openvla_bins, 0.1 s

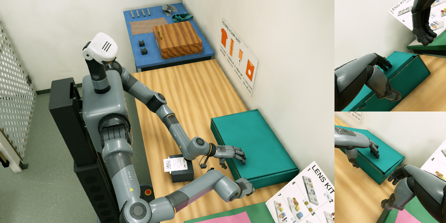R 305 351 1206, -1 58 81, 89 -37 28, 58, tips 16 10 124, 27 84 125, 6 84 125, -16 84 121. L 325 255 1341, 51 63 59, -86 37 34, 78, tips 17 0 124, 28 -94 125, 6 -95 125, -17 -91 121. Base. Camera 1214, -6 -72 -69

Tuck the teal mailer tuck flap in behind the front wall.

128 128 128 128 128 128 153 128 128 128 128 128 128 128 128 128 128 128 128 128 128 128 128 128 128 202 128 128 128 128 128 128 128 128 128 128 128 128 128 128 128
